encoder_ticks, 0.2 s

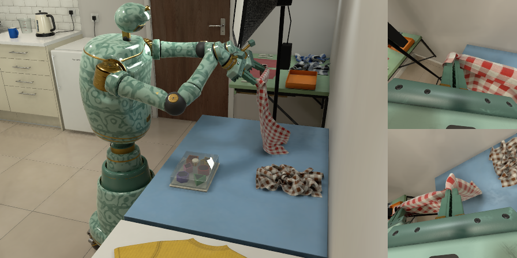R joints 81 16 -49 92 67 -105 103, 661 -63 1131, 76 18 -63, -11 -91 -40, 2. L joints 96 17 -77 81 67 -123 92, 690 158 1125, 75 44 -50, 21 -87 -45, 3. Torso joints 302. Base. Camera 717 -1627 1638, -18 89 -43, 98 19 -2
2967,2229,1490,3097,2809,851,3221,2,3137,2239,1177,2967,2807,650,3097,3,302,0,0,2048

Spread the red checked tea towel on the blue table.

2960,2236,1491,3117,2843,824,3235,3,3125,2239,1186,2981,2838,598,3143,3,302,0,0,2048
